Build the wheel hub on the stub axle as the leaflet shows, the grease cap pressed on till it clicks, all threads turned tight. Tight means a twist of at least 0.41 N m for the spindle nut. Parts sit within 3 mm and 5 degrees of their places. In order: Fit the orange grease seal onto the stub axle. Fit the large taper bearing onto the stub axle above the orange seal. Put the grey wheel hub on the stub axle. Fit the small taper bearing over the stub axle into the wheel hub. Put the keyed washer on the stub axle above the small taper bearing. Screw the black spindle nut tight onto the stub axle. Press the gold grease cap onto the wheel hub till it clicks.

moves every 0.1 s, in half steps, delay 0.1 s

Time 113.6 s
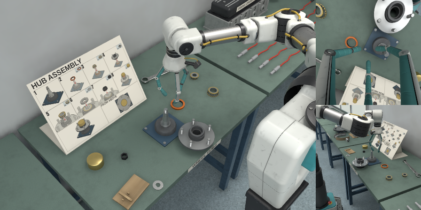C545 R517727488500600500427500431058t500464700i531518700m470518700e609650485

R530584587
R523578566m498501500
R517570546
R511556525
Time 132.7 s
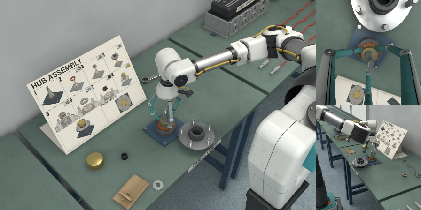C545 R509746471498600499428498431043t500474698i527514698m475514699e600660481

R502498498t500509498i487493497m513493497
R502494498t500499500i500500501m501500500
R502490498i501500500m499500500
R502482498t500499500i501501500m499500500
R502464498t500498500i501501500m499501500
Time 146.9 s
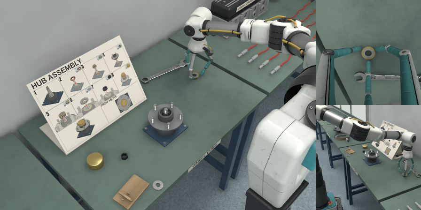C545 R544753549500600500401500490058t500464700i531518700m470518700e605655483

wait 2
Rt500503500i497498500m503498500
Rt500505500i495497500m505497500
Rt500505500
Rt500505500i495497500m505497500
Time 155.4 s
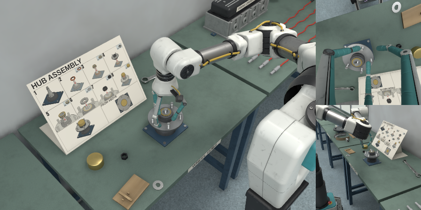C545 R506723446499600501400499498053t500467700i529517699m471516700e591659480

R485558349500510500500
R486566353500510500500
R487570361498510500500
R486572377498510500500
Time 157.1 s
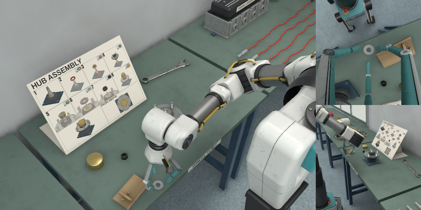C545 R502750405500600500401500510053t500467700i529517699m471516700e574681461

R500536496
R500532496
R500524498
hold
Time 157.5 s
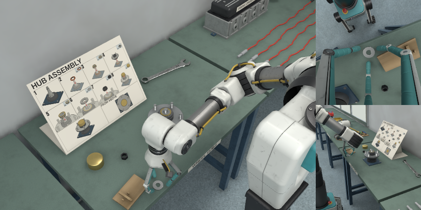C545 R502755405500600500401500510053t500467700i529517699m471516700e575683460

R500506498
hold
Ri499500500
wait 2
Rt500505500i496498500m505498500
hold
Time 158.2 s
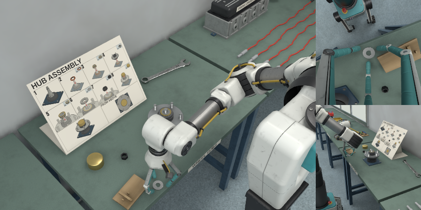C545 R502755405500600500400500510051t500468700i528516699m472516700e575683460

Rt500505500i496498500
Rt500505500i496498500m504497500
Rt500505500i496498500m504497500
Rt500505500i496498500m504497500
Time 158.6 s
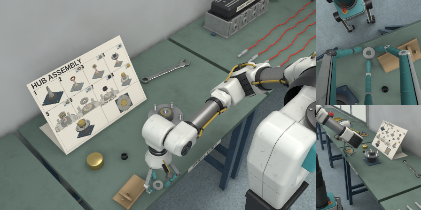C545 R502755405500600500401500510039t500475700i523513699m477513699e575683460

Rt500505500i496498500m504498500
Rt500505500i496498500m504498500
Rt500505500i496498500m504498500
Rt500502499i498498499m503499499
Rt500506498i493495498m508496498
Rt500507497i492495497m509495497
R500498496t500507498
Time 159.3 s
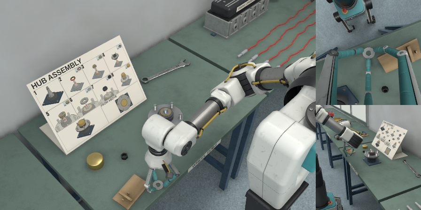C545 R502755405500600500401500510031t500479699i520511699m481511699e575683460

R500492496
R500486496t500505499i493496498m507496498
R500476498t500506499i492495498m508495498
R500476498t500507498i490494497m509495497
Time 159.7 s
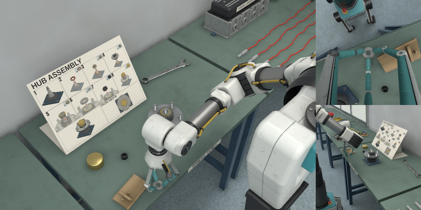C545 R502754405500600500401500510025t500482698i517510698m484509698e574683460

R502482498t500508498i489494497m511494497
hold
hold
hold
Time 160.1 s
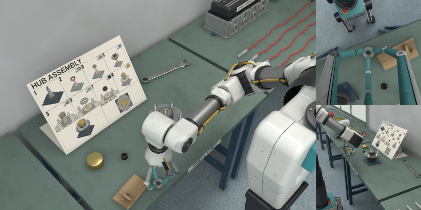C545 R502752405500600500401500510025t500483698i517510698m484509699e574682460

hold
R500490500
R500480504500498500500
R502464520500488500500
R504450538500472500500
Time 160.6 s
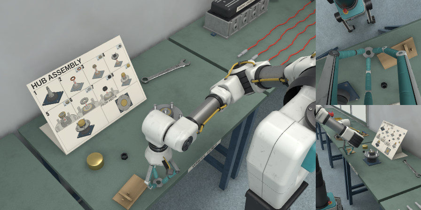C545 R502750406500600500400500509025t500483698i517510698m484509699e574681462

R505438564500450500500
R509428585500430500500
R512424609500418498500
R514422625500414498500
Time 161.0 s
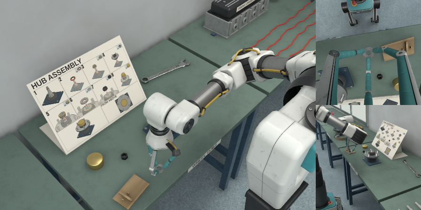C545 R503739419500600500403500476025t500483698i517510698m484509699e578670471

R515424635500412498500e558396572
R515428637500412500500e565400563
R515436633500410500500
R514444629502410500500
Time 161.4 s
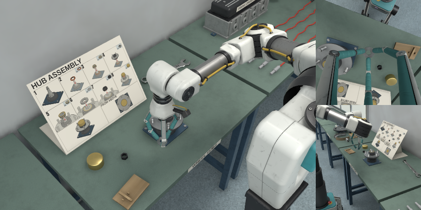C545 R506728441500600500425500434025t500483698i517510698m484509699e588654482

R511454619502410500500
R510462610502412500500
R510472593500412500500
R509482582502412498500
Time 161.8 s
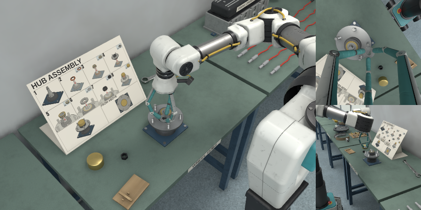C545 R508722459500600500465500406025t500483698i517510698m484509699e595645486

R507494566502416500500
R505506550502426500500
R503510530502442500500
R502512516502460500500
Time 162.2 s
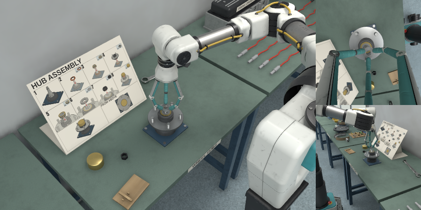C545 R509722469500600500507500400025t500483698i517510698m484509699e598643487

hold
R500504500500490500500
hold
hold
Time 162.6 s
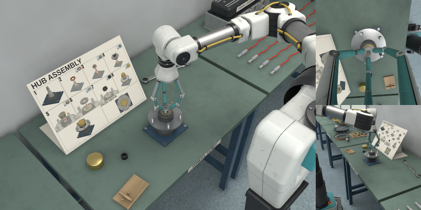C545 R509723470500600500517500401025t500483698i517510698m484509699e598643487

hold
R500500496
R500504496
R500506496
R500508496500498500500
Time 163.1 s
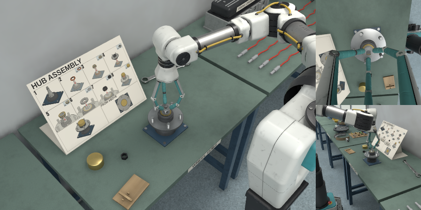C545 R509724470500600500517500401025t500483698i517510698m484509699e598643487

R500508496
R500510496
R500510496
R500510498
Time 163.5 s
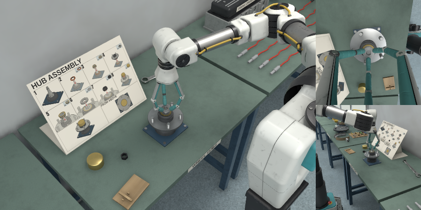C545 R509726470500600500518500402025t500483698i517510698m484509699e598644486

R500512498
R500514498
R500514498
R500514498
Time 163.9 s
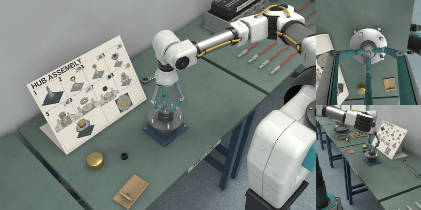C545 R509729470500600500518500402025t500483698i517510698m484509699e598645486

hold
R500504496
hold
hold
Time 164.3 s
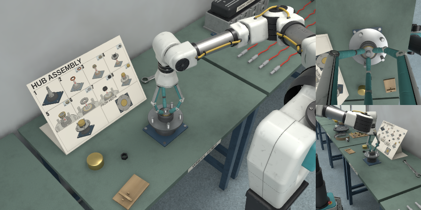C545 R509729470500600500518500402025t500482698i517510698m484509699e598646486

R500498496t500506498i491495497m509495497
R500496496t500500499i497498499m502499499
R500490496t500492501i504503501m494503501
R500482496t500490501i507504501m491505501
R497466494500494500500t500491501i507505501e501478506
R493456491500488500500i504502500
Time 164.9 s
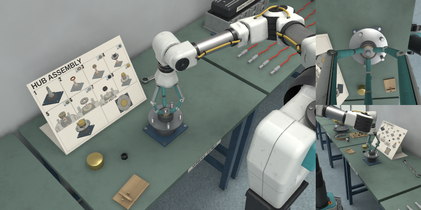C545 R509728470500600500518500402039t500474699i522513699m478513699e598645486

R477458476500480500500t500499500m499501500
R457470460500472500500
R433492437500466500500
R415510423500464500500
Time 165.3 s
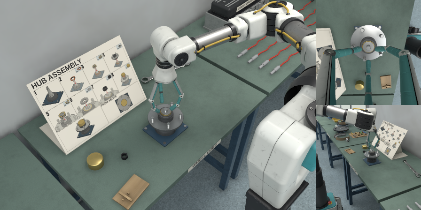C545 R503722465500600500531500405044t500471699i525514699m476514700e592642486

R399532409500464500500
R392546401502464500500
R392558399502464500500
R397566403500462502500e387532442
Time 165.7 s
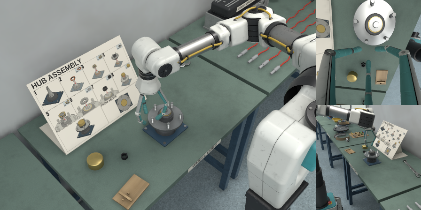C545 R489728453500600500547500412044t500471699i525514699m476514700e572647480

R410568415500462502500
R424566428500464502500
R441562444500466502500
R457556458500470502500
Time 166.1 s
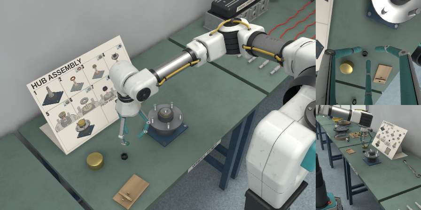C545 R474739439501600500564500424044t500471699i525514699m476514700e558652470

R475544475500478502500
R486530485500484502500
R495516492
hold
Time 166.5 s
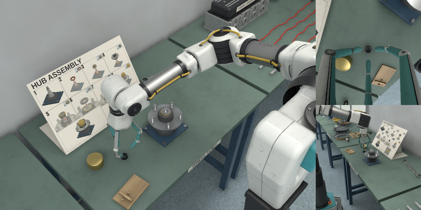C545 R470746436500600500574500433044t500471699i525514699m476514700e554654467

hold
hold
hold
R500510498t500502500i497499500m503498499
R498522498500498500500t500512497i485492496m515491495
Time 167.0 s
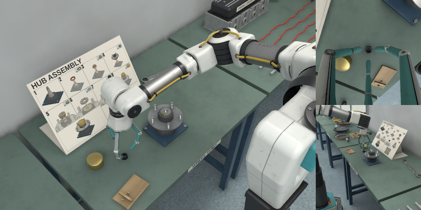C545 R470746435500600500574500433044t500471699i525514699m476514699e554655467

R498536496t500503499i496498499m504498499
R498542496t500497501i504502501m496502502
R500538498t500494502m492505503
R502530498
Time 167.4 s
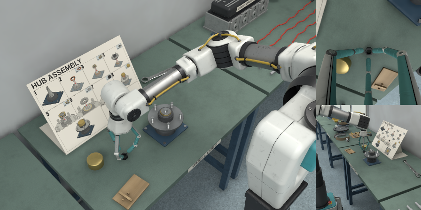C545 R469753435500600500575500434038t500474699i522513699m478513699e554658465

hold
R500506498
hold
hold
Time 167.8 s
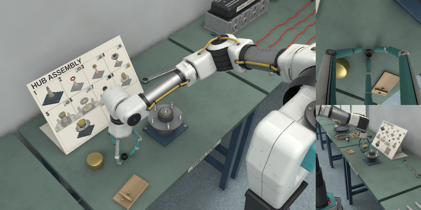C545 R470755435500600500575500434040t500473699i523513699m477513699e554659464

Rt500502500i498499500m502498500
Rt500504500i496498500m504497500
Rt500504500
Rt500504500i496498500m504498500
Rt500504500i497498500m504498500
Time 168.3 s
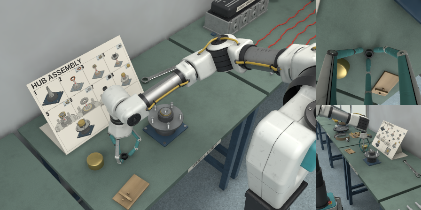C545 R469755435500600500575500434031t500478699i519511699m481511699e554659464

Rt500504500i497498500m504498500
Rt500504500i497498500m504498500
Rt500504500i496498500m504498500
Rt500504500i496498500m501500500
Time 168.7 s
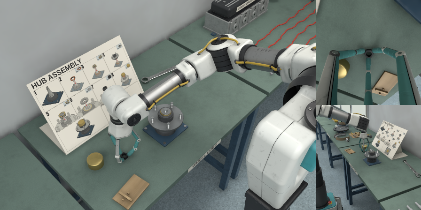C545 R469755435500600500575500434022t500483699i516509699m485508700e554659464

Rt500504499i494497498m506497498
Rt500514495i482489493m520489492
Rt500523490i470482485m532482484
Rt500526489i467480483m534480482
R502490498t500524490i466481483
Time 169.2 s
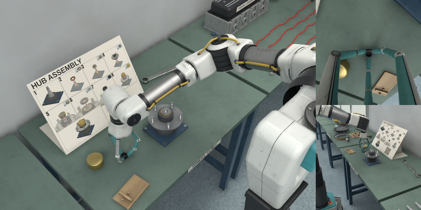C545 R469755435500600500575500434018t500486698i515509699m488508699e554659464

R502482500502498500500
R506464503502494500500
R515446510500488500500
R529428523500478500500
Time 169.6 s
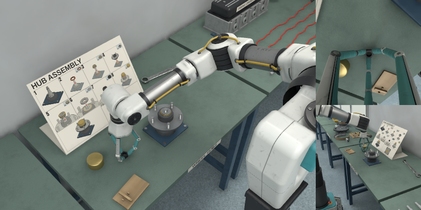C545 R470752436500600500576501435018t500486698i514509699m487508699e555657466

R544416537500470500500
R562408553500466498500
R576408564500464498500
R587412573500464498500e592434564
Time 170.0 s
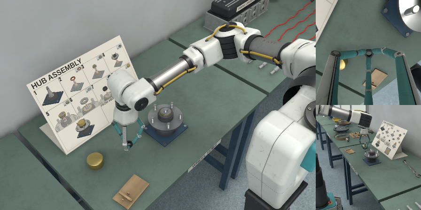C545 R477739442499600500585501448018t500486698i514509699m487508699e564648475

R589418577500464500500
R589430577500464498500
R585440573500464498500
R578452568500464498500
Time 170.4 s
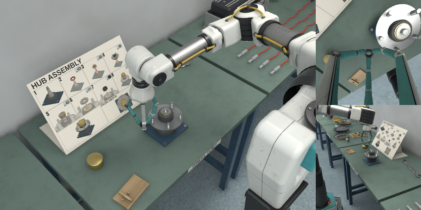C545 R491727455499600500594501466018t500486698i514509699m487508699e580639484

R573464560500464498500
R564476553500462500500
R555486546500464498500
R544498535500466498500
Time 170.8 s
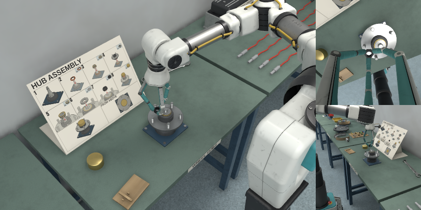C545 R504721466499600500599501488018t500486698i514509699m487508699e592635487

R533508527502470498500
R520514516502476500500
R511514507502484500500
R504508500500492500500
